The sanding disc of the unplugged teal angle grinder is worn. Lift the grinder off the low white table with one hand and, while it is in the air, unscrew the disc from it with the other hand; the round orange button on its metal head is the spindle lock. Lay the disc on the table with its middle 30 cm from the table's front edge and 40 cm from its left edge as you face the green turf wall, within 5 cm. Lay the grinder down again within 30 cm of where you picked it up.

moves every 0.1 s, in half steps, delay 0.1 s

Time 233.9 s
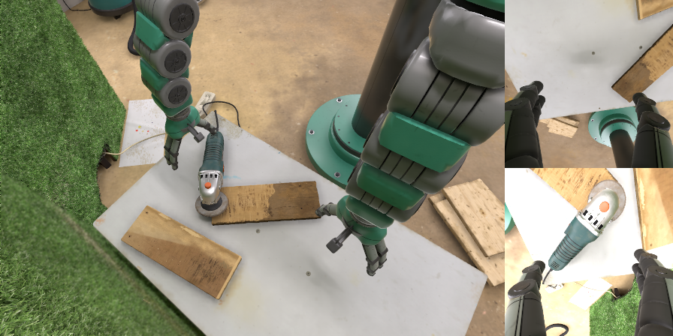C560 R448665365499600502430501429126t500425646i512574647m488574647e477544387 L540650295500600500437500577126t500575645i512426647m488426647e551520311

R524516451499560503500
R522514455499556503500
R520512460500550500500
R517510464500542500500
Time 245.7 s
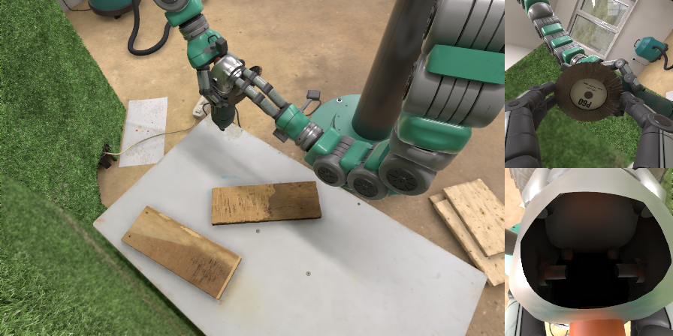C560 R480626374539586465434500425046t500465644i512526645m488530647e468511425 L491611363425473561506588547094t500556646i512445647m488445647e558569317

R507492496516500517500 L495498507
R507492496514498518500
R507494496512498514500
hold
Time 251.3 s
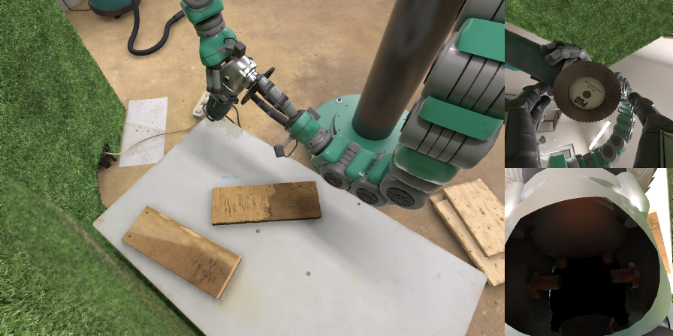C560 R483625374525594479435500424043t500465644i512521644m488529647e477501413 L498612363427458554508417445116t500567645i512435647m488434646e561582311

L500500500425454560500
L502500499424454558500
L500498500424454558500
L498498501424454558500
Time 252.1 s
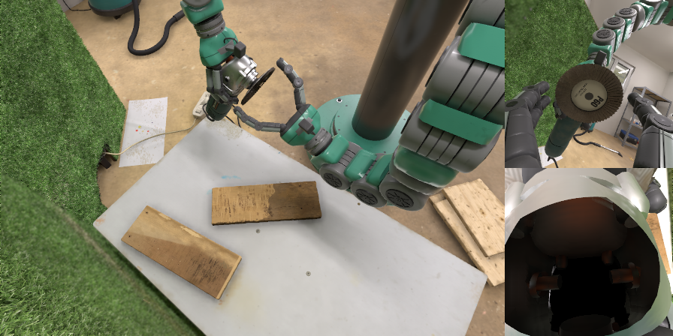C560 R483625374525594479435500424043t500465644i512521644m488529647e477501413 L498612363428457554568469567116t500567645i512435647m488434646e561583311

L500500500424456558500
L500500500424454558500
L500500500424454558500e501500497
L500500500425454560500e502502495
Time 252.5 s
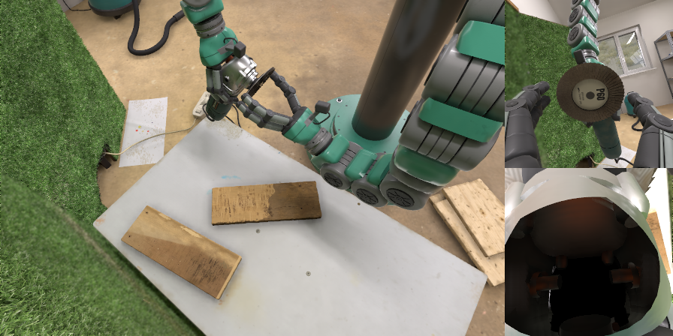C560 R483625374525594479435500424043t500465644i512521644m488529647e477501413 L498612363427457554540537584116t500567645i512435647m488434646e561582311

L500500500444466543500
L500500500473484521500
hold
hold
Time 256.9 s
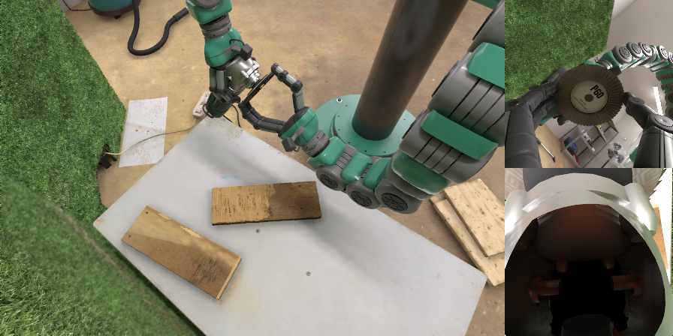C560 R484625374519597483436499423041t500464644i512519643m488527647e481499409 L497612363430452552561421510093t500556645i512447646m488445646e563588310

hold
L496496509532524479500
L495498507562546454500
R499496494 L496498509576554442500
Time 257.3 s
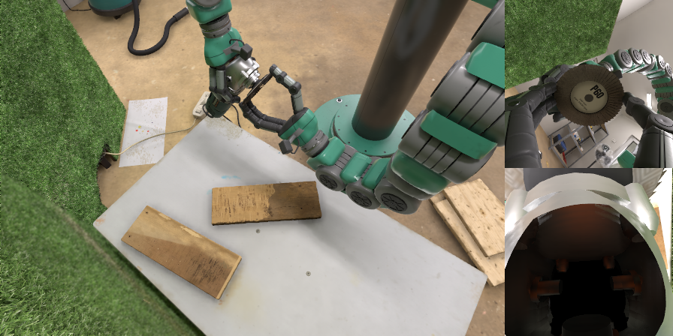C560 R484624374519597483436499423041t500465644i512519643m488528647e481499409 L497612363430452553552415492093t500556645i512447646m488445646e563588310

L497498511578556441500
L497496511579556443500
L497496511579554443500
L497496511578554441500
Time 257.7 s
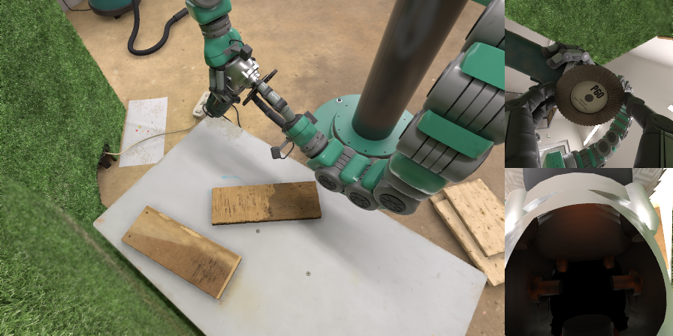C560 R484624374519597484436500423041t500465644i512519643m488527647e482499408 L497613363430452553509420440093t500557645i512447646m488445646e562588310

L497496511578554441500i500530498m500533498
L498494510578554441500
L498494510578552441500
L498494510578552441500
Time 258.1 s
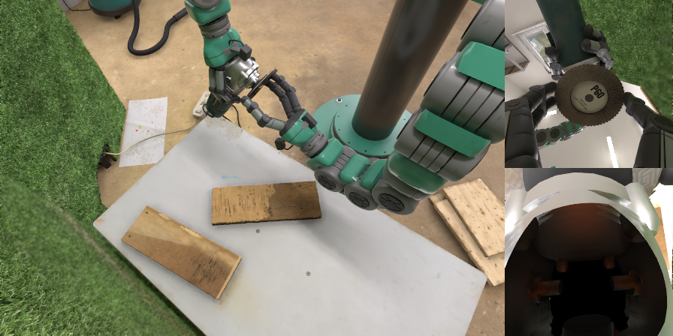C560 R484624374520597484437501423041t500465644i512519643m488527647e481499408 L497613364431452554450478416093t500557645i512447646m488446646e562588311

L498494510579552440500
L497494508577552440500
L499492507577552440500
L498492505577552440500
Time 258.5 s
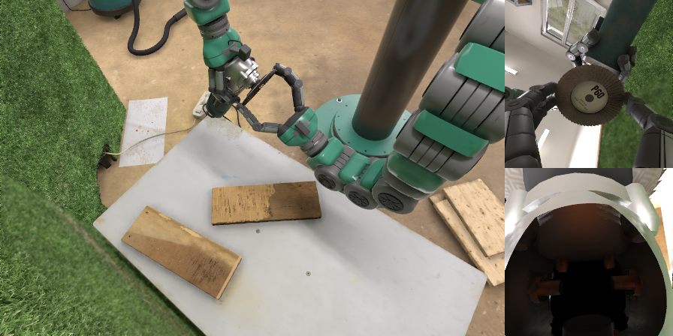C560 R484624374521597484437501423041t500465644i512519643m488528647e481499408 L498613364431451554428537441093t500557645i512448646m488446646e562589311

L497494506571550442500
L497494506546532462500
hold
hold
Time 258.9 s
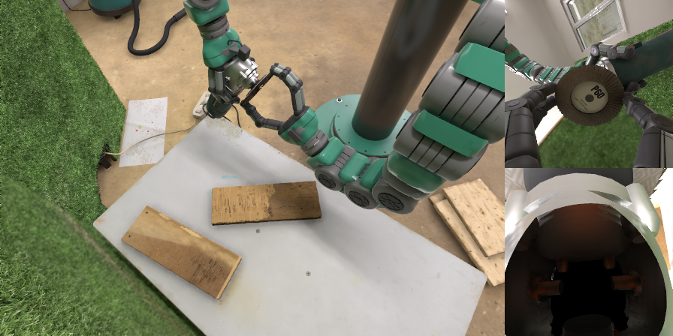C560 R484624374521596484436501423041t500465644i512519643m488527647e481499408 L498613364431450553438578493093t500557645i512448646m488446646e562589311

L497496506501500497500
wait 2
Lt500472500i500522500m500524500
Lt500490501i500507501m500508501
Lt500501500i500499500m500499500
Lt500501500
Lt500501500i500498500m500498500
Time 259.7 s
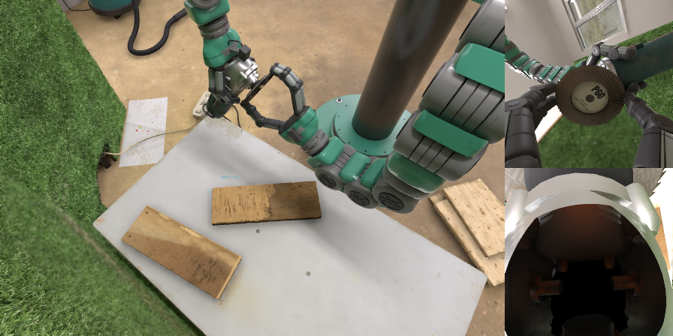C560 R484625374521596484436501423041t500465644i512519643m488527647e481499408 L498613364431450553439579494095t500559645i512448646m488446646e562589311

Li500497500m500497500
Lt500503500i500494500m500494500
Lt500506500i500490500m500490500
Li500491500m500493500
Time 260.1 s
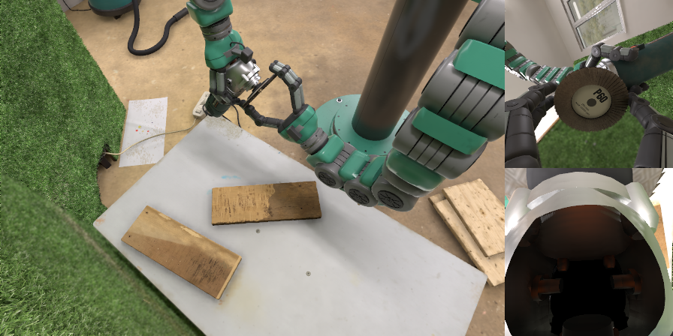C560 R484625374518597485436500424041t500465644i512519643m488528647e483499406 L498612365431451553439579494102t500563645i512445647m488443646e561588312

Lt500503501
hold
Lt500500501
hold
R499488503499498498500 L503504492
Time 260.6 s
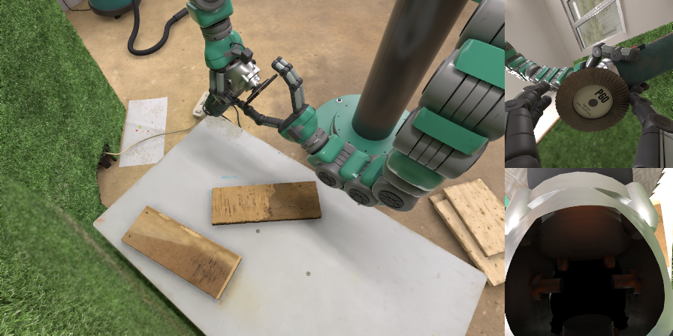C560 R484625374518597485435500424042t500465644i512519643m488528647e483499406 L498612365431451553439579494114t500567646i512436647m488436646e561588312

R499488503497498495500 L506508486496496505500t500499499e518510486
R497488504 L505506488468478526500
L504502495441458547500t500499500
R498492501 L502500499427448559500
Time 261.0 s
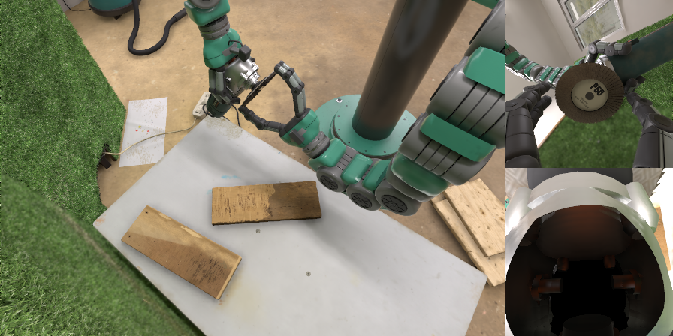C560 R484625374521596484436501423041t500465644i512519643m488528647e481499408 L498613363431451553435574483113t500566645i512436647m488436646e564590310

L500500500423444560500
L500500500423444560500
L500500500423444560500
L500500500422444561500
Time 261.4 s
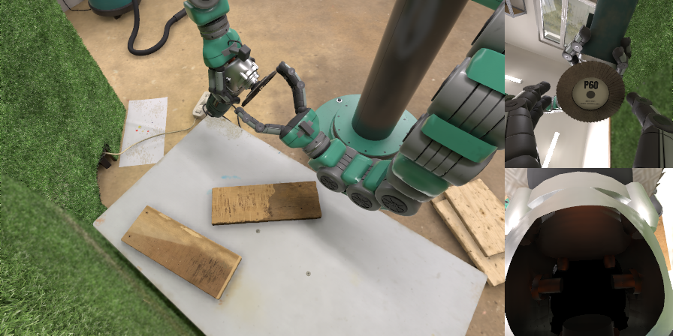C560 R484625374521596484436501423041t500465644i512519643m488528647e481499408 L499613363431451553433518428113t500566646i512436647m488436646e564590310

L500500500422446561500
L500500500423446560500e509502495
L501500502423446560500
L502500499423444560500
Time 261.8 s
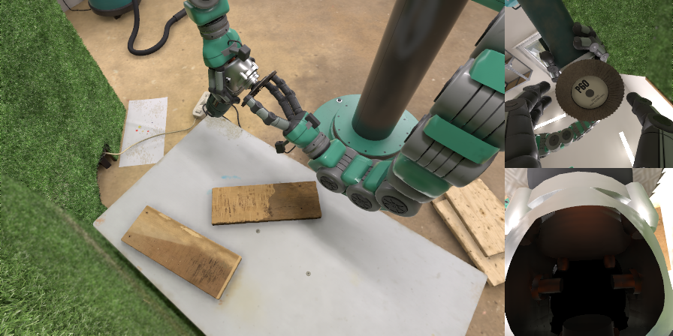C560 R484625374521596484436501423041t500465644i512519643m488528647e481499408 L498613363431451553473450418113t500566646i512436647m488436646e565590309

L500500500423444560500
L500500500422444561500
L500500500422446561500
L500500500423446560500e516504496
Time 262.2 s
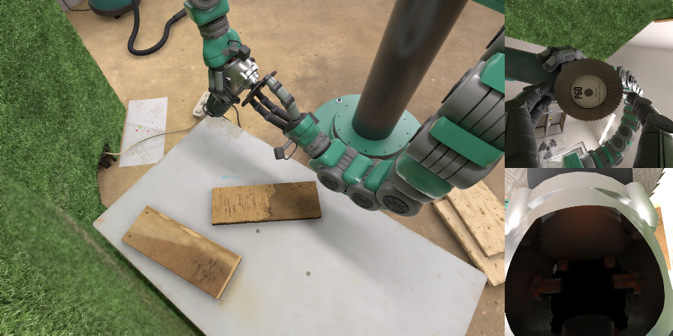C560 R484625374521596484436501423041t500465644i512519643m488528647e481499408 L499613363430451553531414460113t500566646i512436647m488436646e566590309

L500500500423446560500
L500498500422444563500
L500498500422444561500
L502500499423444560500
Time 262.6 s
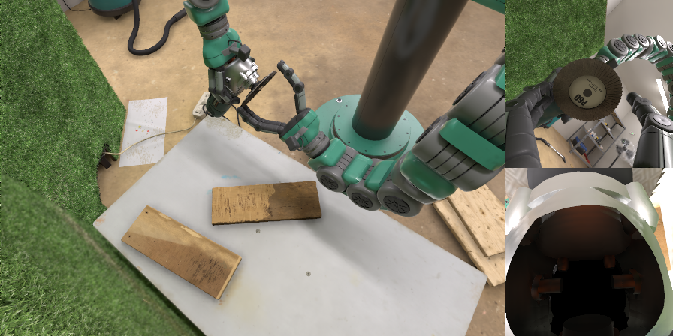C560 R484625374521596484436501423041t500465644i512519643m488528647e481499408 L498613363431451553566427519113t500566646i512436647m488436646e569592309

L500500500423446560500
L499500498423446560500
L500500500423446560500e511504499
L503500501423444560500e502500499
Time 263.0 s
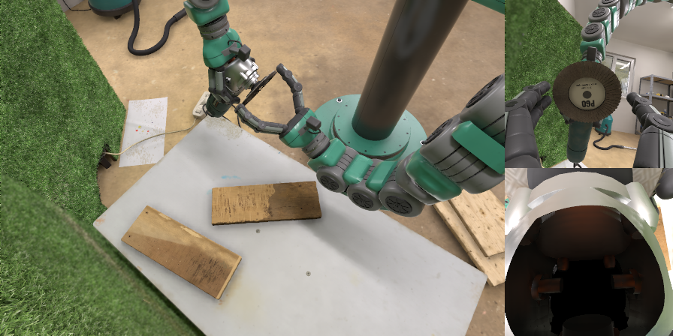C560 R484625374521596484436501423041t500465644i512519643m488528647e481499408 L498613363431451553563495577113t500566646i512436647m488436646e573593308

L501500502423444560500e497498499
L500500500422444561500e500500500
L500500500429450558500e500500500
L500500500453468536500e499500498
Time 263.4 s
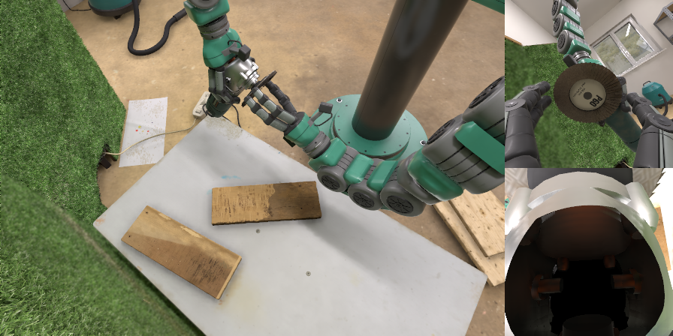C560 R484625374521596484436501423041t500465644i512519643m488528647e481499408 L499613363430451553517560578113t500566646i512436647m488436646e573593308

L500500500482488514500
hold
L500500500500500500500
hold
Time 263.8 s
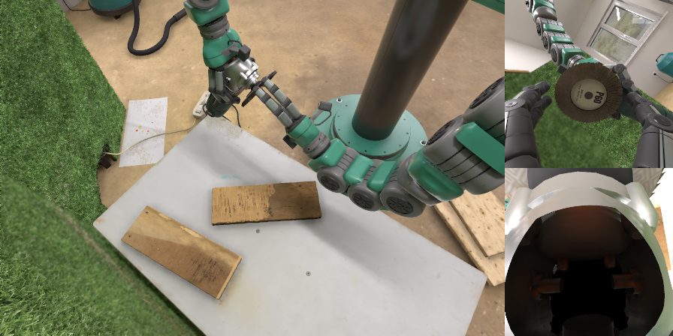C560 R484625374521596484436501423041t500465644i512519643m488528647e481499408 L499613363431451553496576564113t500566646i512436647m488436646e573593308

hold
Lt500498500i500503500m500504501
Lt500492500i500508500m500510501
Lt500488500i500512500m500513501
Li500512500m500512500
Lt500495500i500512500m500499500
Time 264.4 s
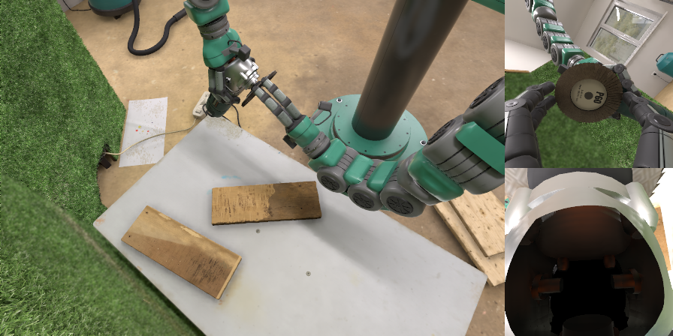C560 R484625374521596484436501423041t500465644i512519643m488528647e481499408 L499613363431451553496576565097t500558646i512445646m488444647e573593308

Lt500498501i500504501m500505501
Lt500482502i500514501m500516501
Lt500467499i500525500m500528499
Lt500463498i500528499m500529499
R502490499503500505500 L499498503t500462495i500531497m500532497
R503492496504500507500 L497498504t500461495i500531497
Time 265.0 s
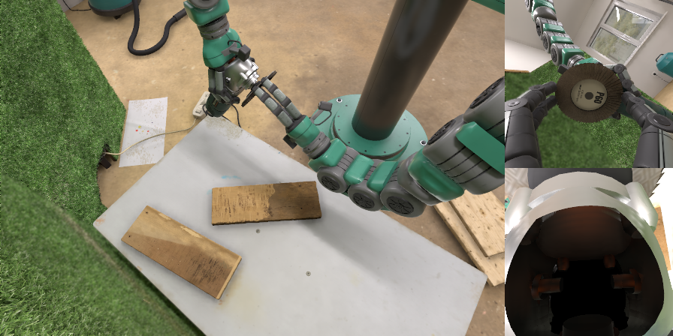C560 R484625374521596484436501423041t500465644i512519643m488528647e481499408 L499613363431451553496576564094t500557646i512446647m488445647e573593308

R503492496506500508500 L496498505m500533497
R504494495506500508500 L494498505505504497500
L494496505530522475500
L495496507559542453500
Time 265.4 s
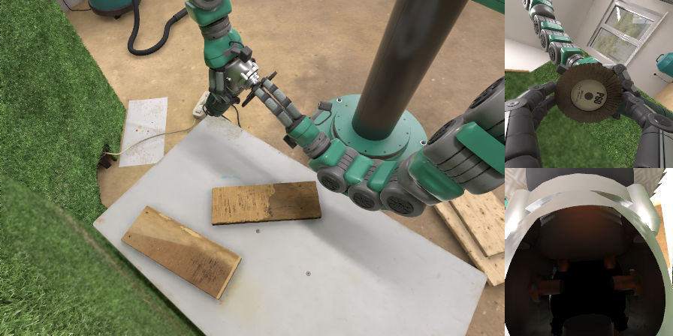C560 R484625374519597485436501423041t500465644i512519643m488528647e483499406 L499613363431451553497575566094t500556646i512446646m488445646e573593308

L495496507573554441500
L495498507577556440500
L494498505577556440500
L495498507578556439500
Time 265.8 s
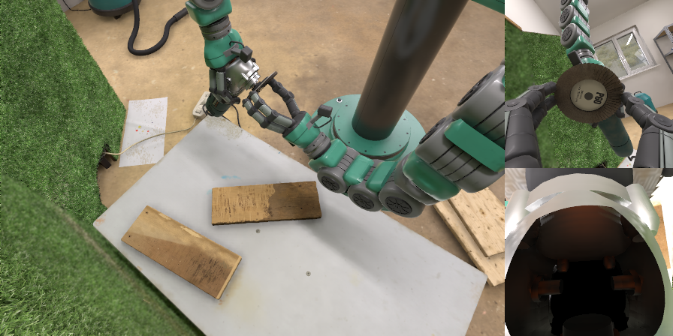C560 R484625374519597485436501423041t500465644i512519643m488528647e482499406 L499613363431451553543531585094t500556646i512446646m488445646e569591308

R503492496 L495496507578556439500
L495496507578554439500
L495498507578554439500
L495498507576554438500
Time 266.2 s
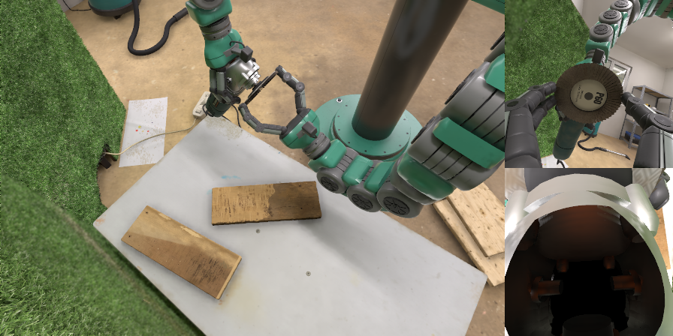C560 R484625374519597486436501423041t500465644i512519643m488528647e482499406 L499613362431451553572462558094t500556646i512446646m488445646e566590309

L496498509578556437500
L496498509578556437500
L497498508578556437500
R500494496506502508500 L497496508576554438500
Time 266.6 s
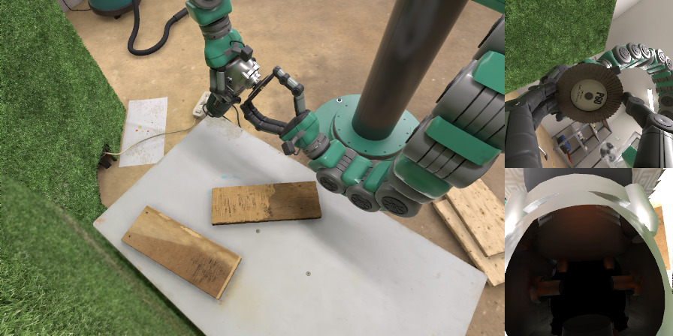C560 R484625374520597485437501423041t500465644i512519643m488528647e482499407 L498613362431451553556417496094t500556646i512446646m488445646e565590309

L497496508576554438500
R500494496 L497496508578556437500
L498496505578556437500
L498496505576556438500
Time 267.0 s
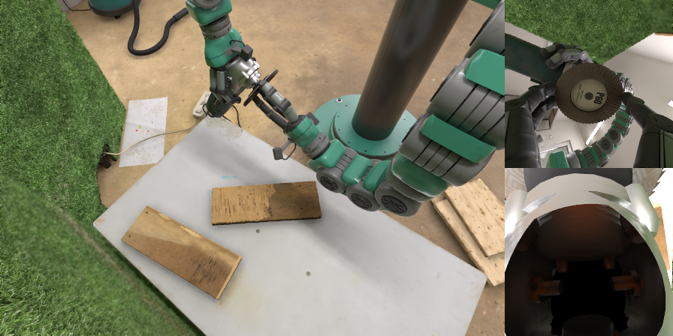C560 R484624374520597485437501423041t500465644i512519643m488528647e482499407 L498613363431451552513420442094t500557646i512446646m488445646e564590310

L497494506577556440500
L497494506577558440500
L498494505577558440500
L498494505577556440500
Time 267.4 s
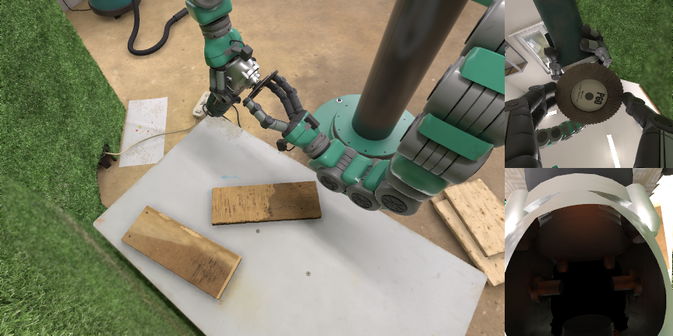C560 R484624374519597485436501423041t500465644i512519643m488528647e482498407 L498613363430451553452477415094t500557645i512447646m488446646e563590310

L497494504578556439500
L497494504578556439500
L497494504577556440500
L497496504571552442500e502498499
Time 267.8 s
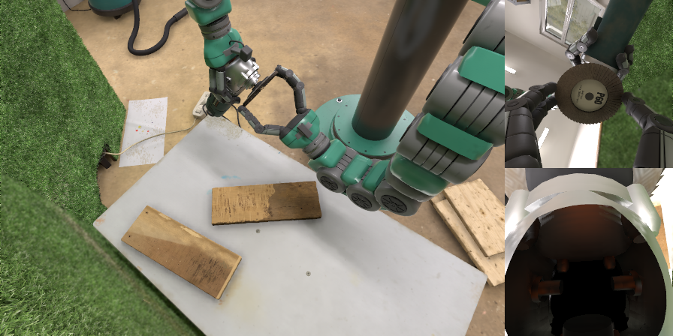C560 R484624374520597485436501423041t500465644i512519643m488528647e482498406 L499613363431451553428545447094t500557645i512447646m488446646e563590310

R500496500503500505500 L498498501546534462500e507500496
R498494501502500504500 L500498500518512484500e509500495
R498492501500498504500 L504500498504502495500e511502494
L508504494e514504493
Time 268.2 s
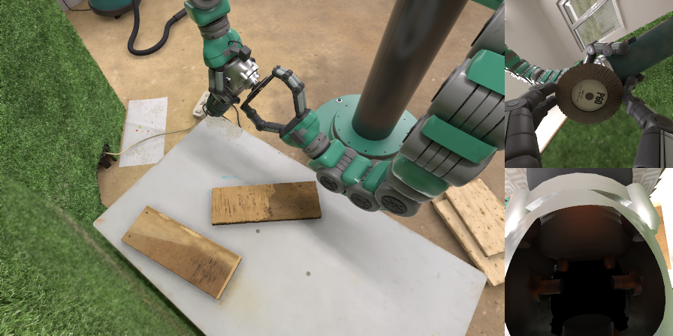C560 R484624374521597485436502423041t500465644i512519643m488528647e481499407 L499613363431451553436575486094t500557645i512447646m488446646e564590310

R500492500503500505500
Lt500462495i500532496m500533496
Lt500462493i500530496m500531496
R500492500
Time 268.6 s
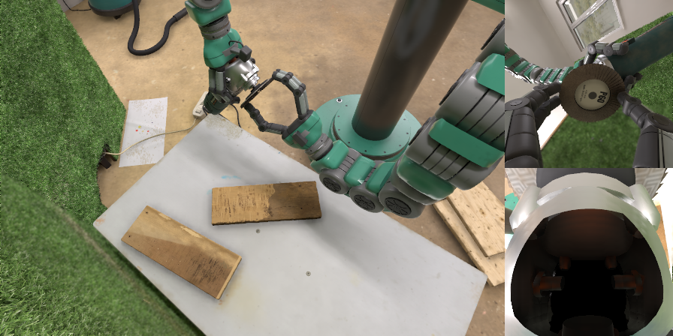C560 R484624374519597485436501424040t500466644i512519643m488527647e482499407 L500614362430451553436576486082t500552646i512453646m488451647e566590309

Lt500471497i500522498m500523498
Lt500490500i500508500m500508500
Lt500501500i500499500m500499500
Lt500502500i500499500m500499500
Lt500503500i500498500m500498500
Lt500503500i500498500m500498500
Lt500507500i500493500m500495500
Lt500513499i500488500m500490500
Lt500517499i500486500m500488500
Lt500517498
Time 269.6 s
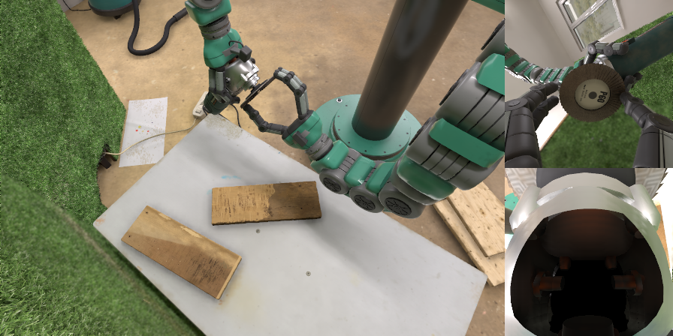C560 R484625374519597485436501424040t500466644i512518643m488527647e482499407 L500614362430451553436576486095t500558646i512445647m488445647e566590309

Lt500506499i500495500
Lt500497500
Lt500494501
hold
L500500500501502502500t500498501
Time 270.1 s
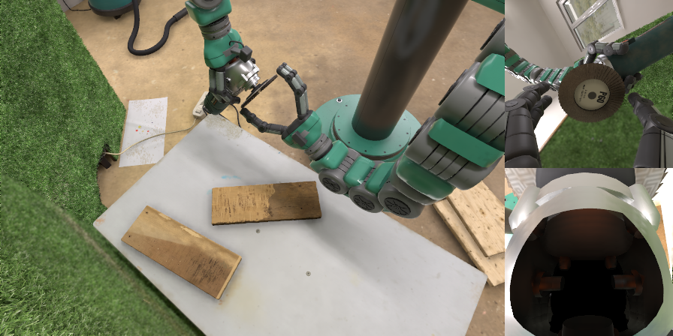C560 R484625374519597485436501423040t500466644i512518643m488527647e482499407 L500614362431451553436576486114t500567645i512436647m488437647e566591309

L495502498501504506500t500499500
L487504498498504514500
L490502498473482535500
L496500500445454554500
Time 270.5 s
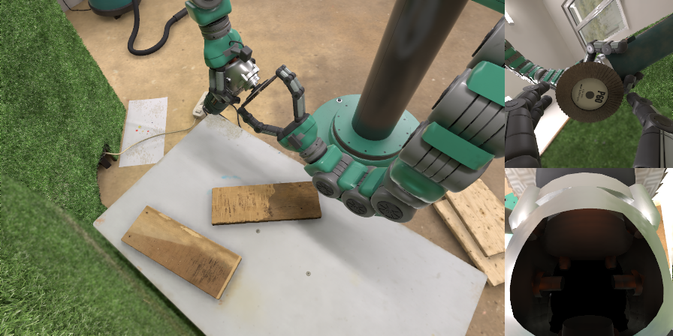C560 R484625374519597485436501423040t500466644i512518643m488527647e482499407 L498614362435447555430570485112t500565645i512435647m488436647e565594309

L500500500431440563500
L501500502428438565500
L501500502427438563500
L502500499427438563500e504500498
